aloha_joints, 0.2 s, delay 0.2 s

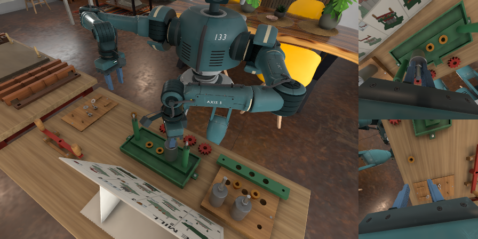R joints 101 78 -88 132 -79 98 -26, 319 -298 988, 0 1 -100, 99 -16 0, 46. L joints 94 17 -93 89 94 -88 17, 463 20 938, 0 -1 -100, -82 -57 0, 16. Torso joints 358. Base. Camera 846 181 1475, -66 -24 -72, -38 92 5
[1.641, 0.299, -1.617, 1.562, 1.637, -1.537, 0.302, 0.14, 1.769, 1.370, -1.532, 2.306, -1.383, 1.710, -0.455, 0.42, 0.358, 0.000, 0.000, 0.000]

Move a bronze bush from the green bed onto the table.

[1.638, 0.298, -1.619, 1.562, 1.633, -1.535, 0.304, 0.24, 1.768, 1.370, -1.532, 2.306, -1.384, 1.709, -0.455, 0.42, 0.358, 0.000, 0.000, 0.000]
